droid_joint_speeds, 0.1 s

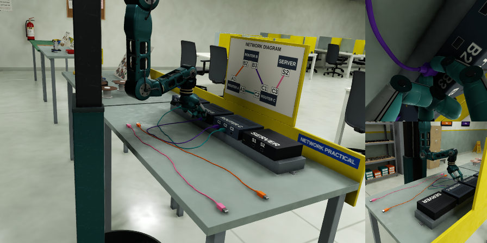R joints -24 -6 114 0 -109 9, 404 126 928, 61 16 -77, 75 20 63, 23, tips 0 30 106, 13 8 155, -13 7 155. Torso joints 812. Base. Camera -152 -1222 1369, 31 90 -30, 95 -31 7

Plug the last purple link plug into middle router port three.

[-0.04, -0.16, 0.16, 0.00, 0.00, 0.04, 0.94, 0.000, 0.000, 0.000, 0.000, 0.000, 0.000, 0.000, 0.000, 0.000, 0.000, 0.000, 0.000, 0.00]
